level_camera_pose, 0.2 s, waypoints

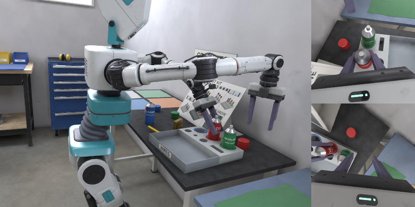R 461 321 913, 0 100 0, 74 0 -68, 75. L 324 405 1018, 45 79 -42, -68 0 -74, 51. Base. Camera 489, 2 28 96, 100 -8 0
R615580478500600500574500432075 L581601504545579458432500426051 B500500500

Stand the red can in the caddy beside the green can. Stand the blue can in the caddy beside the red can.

L581602504546579458432500426046
